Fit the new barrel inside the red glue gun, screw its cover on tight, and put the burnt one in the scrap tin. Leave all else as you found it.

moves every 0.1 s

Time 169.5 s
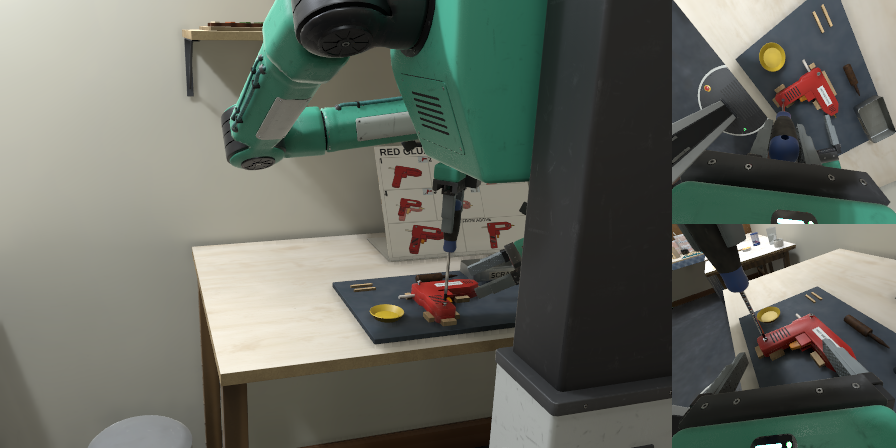C516 R570620556412547507508500600110e628588459 L555590546499600501548500588032e466543525

hold
hold
L499504499
L500509499501504500500
L500507499500523500500
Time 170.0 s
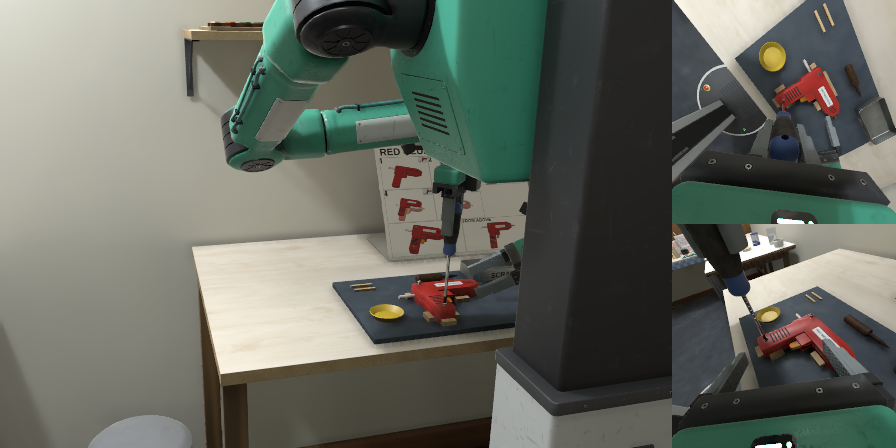C516 R570620556412547507508500600110e628588459 L555592546499600502548499588032e466544525

L501503500500543500500e496480511
L500503499500553500500
L500503499500556501500
L500503499500556501500
L500503499500556501500e498478510
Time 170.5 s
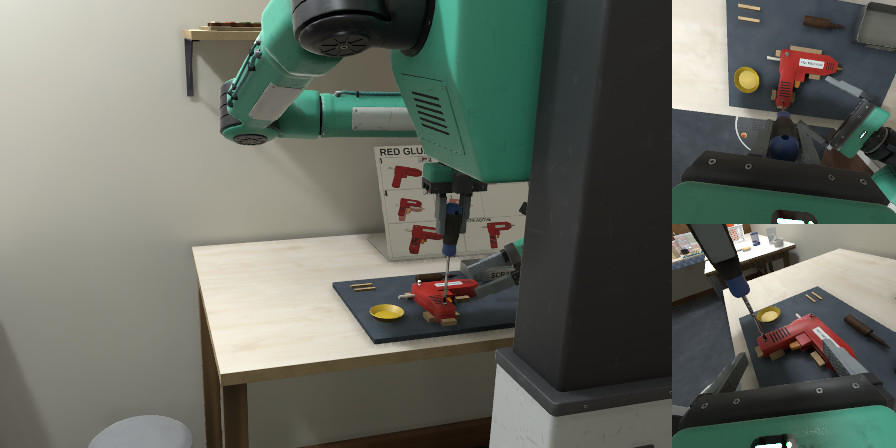C516 R570620556412547507508500600110e628588459 L555592546500600501597500524032e464532530

L500503499500556500500
L500503499500556500500
L501503499500556501500
L501503499500556501500e503479509
L500503499500555500500
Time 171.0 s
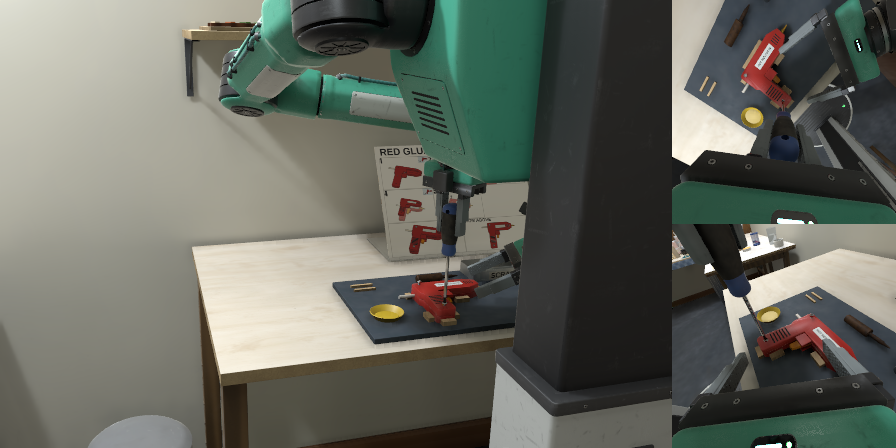C516 R570620556412547507508500600110e628588459 L555592546501600500562499422032e464521536

L500503499500555500500
L500503499500556500500
L500503499500556500500
L500503499500555500500e506483506
L500502499500556500500
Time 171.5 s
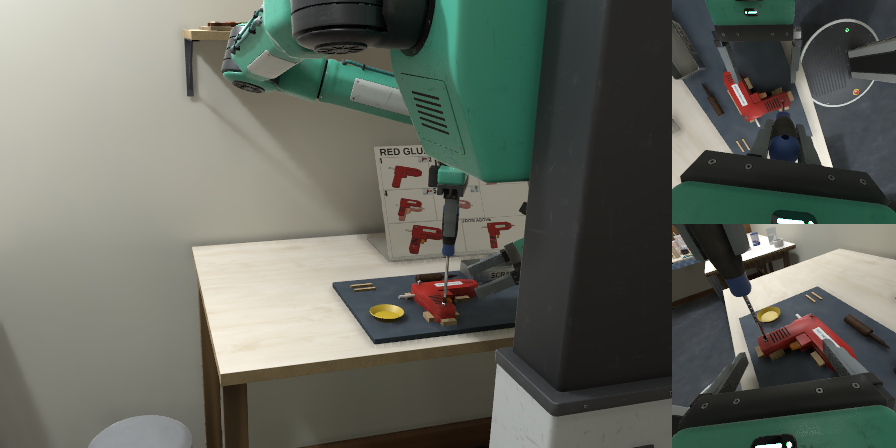C516 R570620556412547507508500600110e628587459 L555592545501600498464498407032e466511539

L500502499501556501500
L500502499501556500500
L500502499500556500500
L500502500500556500500
L501502499500556500500e507487504
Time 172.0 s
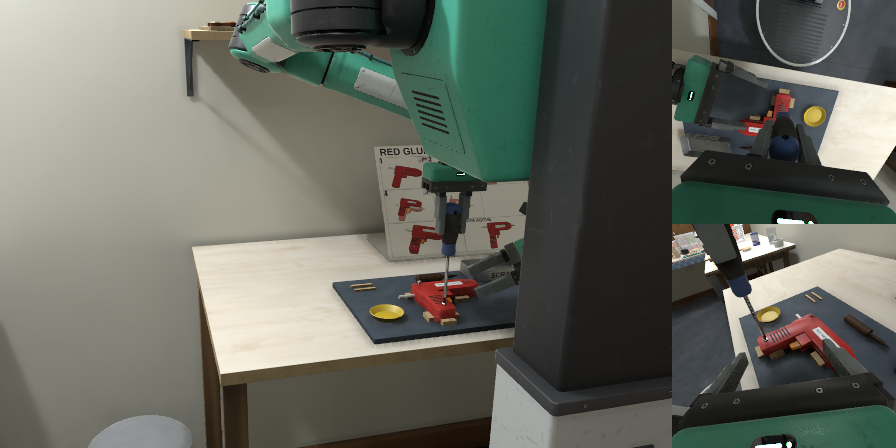C516 R570620556412547507508500600110e628587459 L555592545499600498404498473032e469503542

L501502499500555500500
L501502499501548500500
L500501499500537499500
L500497499500517499500
L500492499501496499500
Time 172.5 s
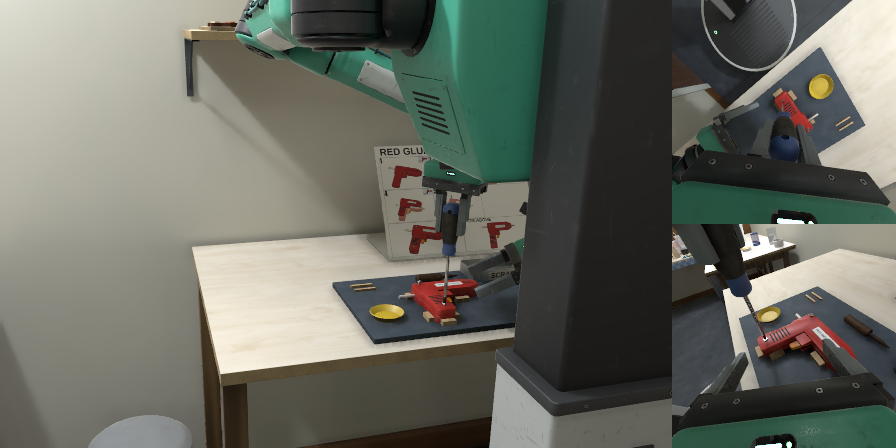C516 R570620556412547507508500600110e628588459 L555592545498600499415499553032e472498543

L501492498501472499500e495499499
L500497498500454499500e495506498
L500499498500446499500
L500499499501445499500
L499500499501446499500e495511497
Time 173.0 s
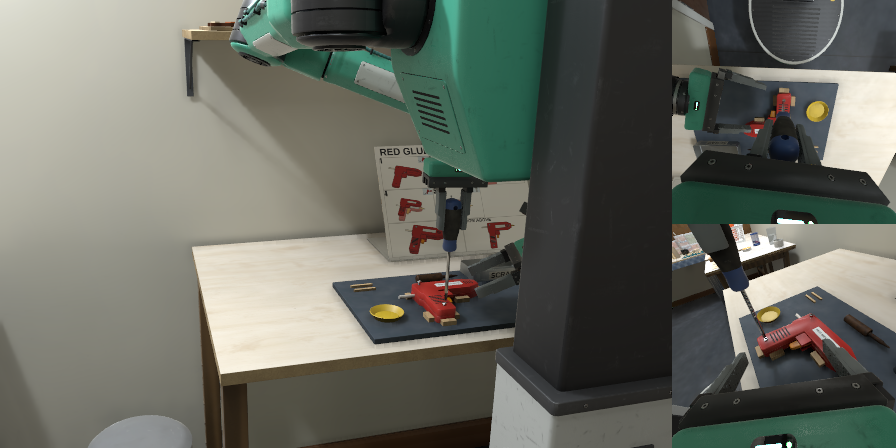C516 R570620556412547507508500600110e628587459 L555590545500600498403499476032e469502542

L500499499500446499500
L500499499500445499500
L500500499500445499500
L500500499501445500500e495514496
L500499499501445500500
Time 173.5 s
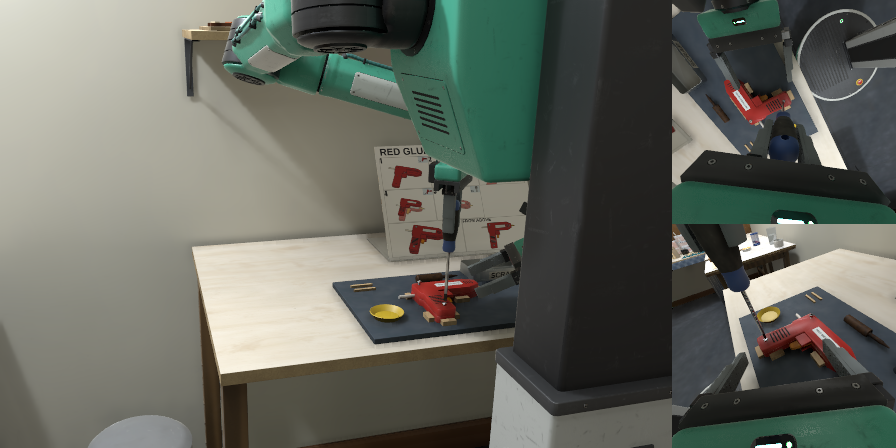C516 R570620556412547507508500600110e628588459 L555590546501600499471499404032e466509539

L500499499500445499500
L500499499500445498500e495516494
L499500499501445499500
L500499499501445499500
L500499498500445499500e498519493
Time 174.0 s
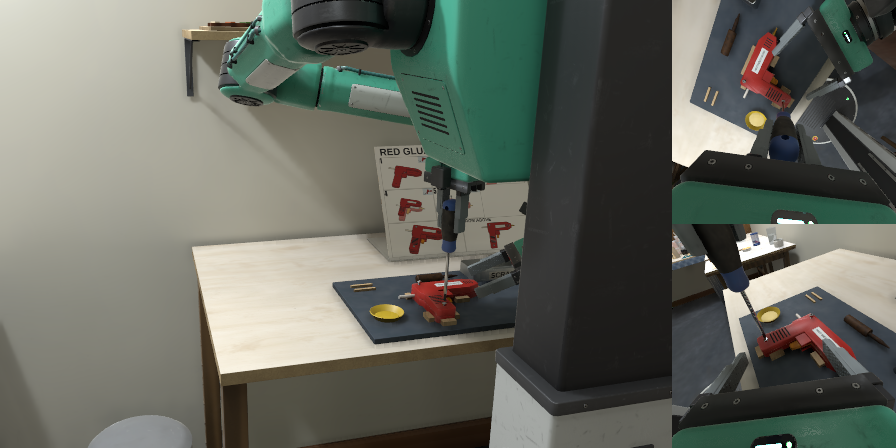C516 R570620556412547507508500600110e628588459 L555590546502600501568499426032e464519536

L500499499500445499500
L500500500501445499500e499518493
L499500499501445499500
L499499498501445499500e500519492
L500499499500444499500
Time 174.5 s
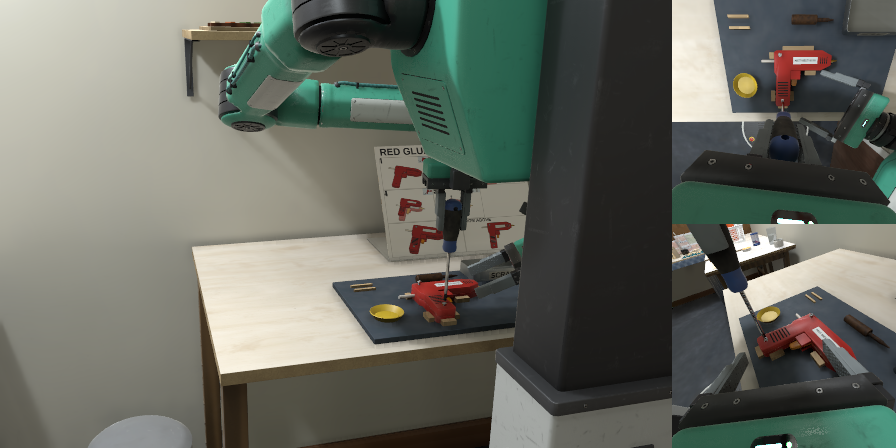C516 R570620556412547507508500600110e628588459 L555590546500600502598499521032e463529532

L500499499500445499500
L500500499501447499500e503520490
L499500499501458499500
L499499499500472500500
L500499498500485500500
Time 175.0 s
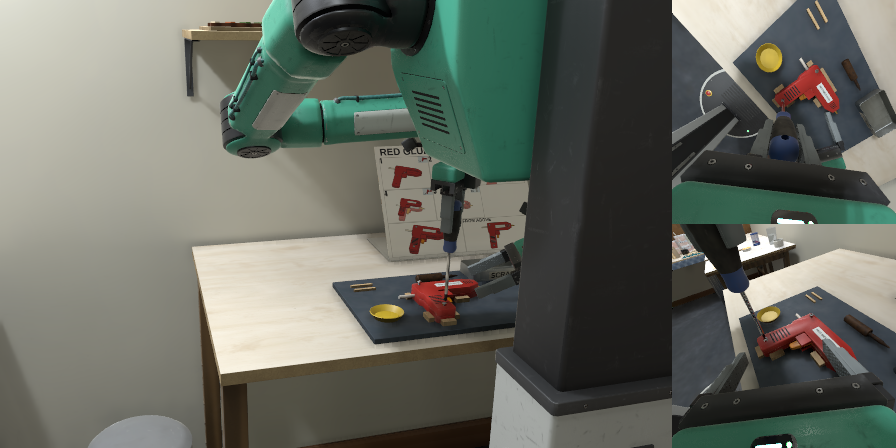C516 R570620556412547507508500600110e628587459 L555590546499600501550500587032e465539527

hold
hold
hold
L500504499
L500509499500504500500
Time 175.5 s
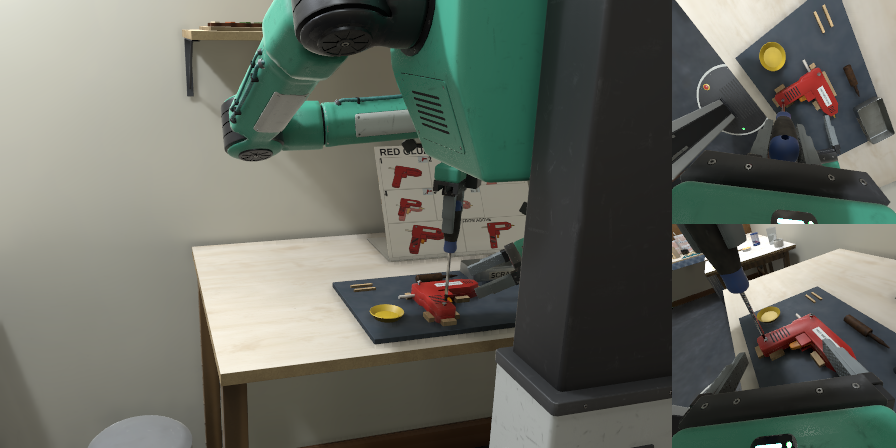C516 R570620556412547507508500600110e628587459 L555591546499600501546499589032e465540527

L500507499500523500500
L500506499500543501500e496483509
L499506500500553501500e496478511
L499506500500555501500e496478510
L499506500500556500500e497479509
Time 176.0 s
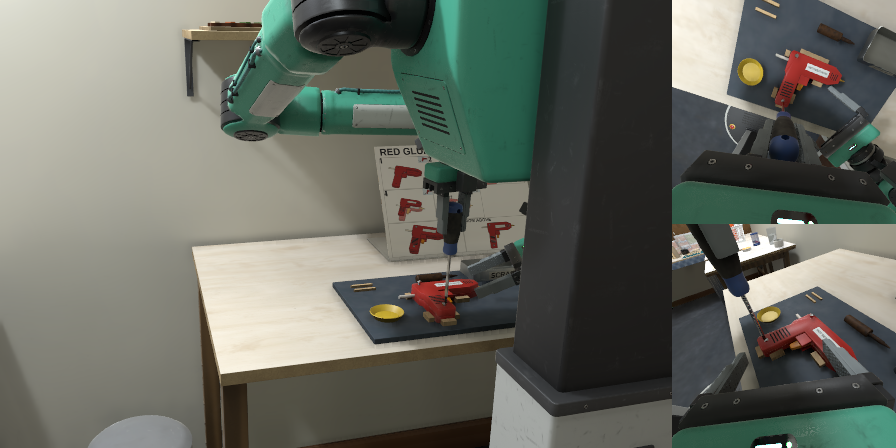C516 R570620556412547507508500600110e628587459 L555591546500600501594499534032e464531531

L500506499500556501500
L500506499500556501500
L500506499500556500500
L499506500500557500500e500483506
L499505499501556500500e502481507
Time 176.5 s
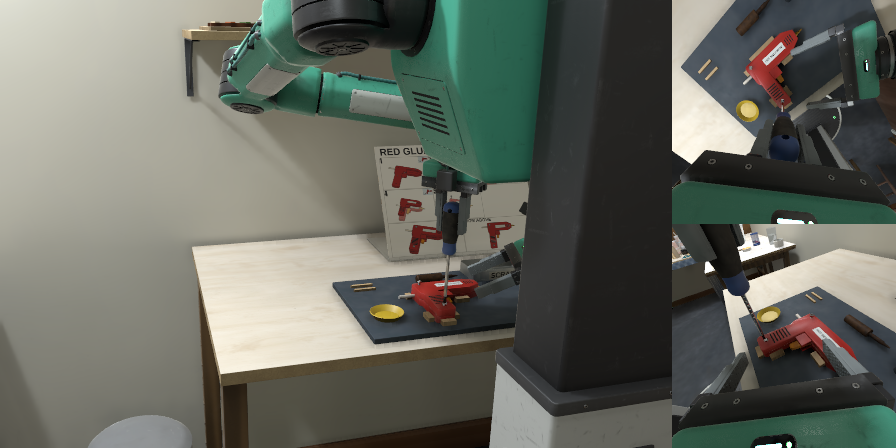C516 R570620556412547507508500600110e628588459 L555591546502600500583499445032e464520536

L499505499501556501500e504482507
L500505499501556501500e505484506
L499505499500556501500e507484506
L499505500500555501500
L499505500501555501500
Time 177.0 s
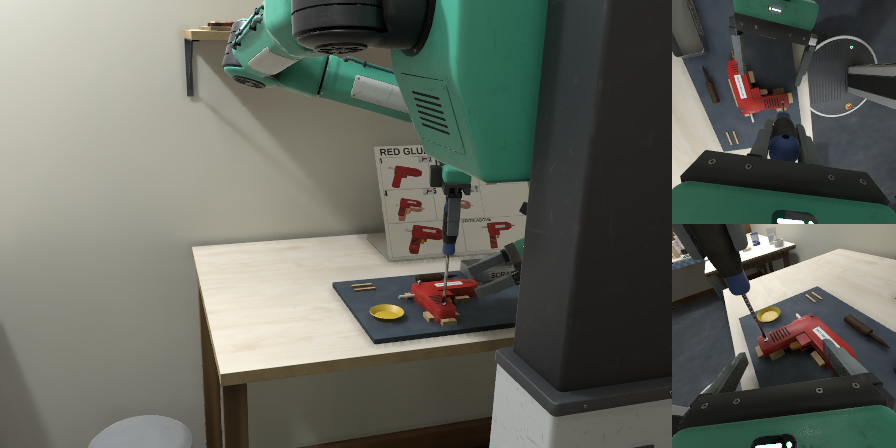C516 R570620556412547507508500600110e628588459 L556591545501600498484498401032e466510539

L499505500501556500500
L499505500501557500500
L499505500501556500500
L499505500501556500500e508487504
L500505500501556500500e508487504
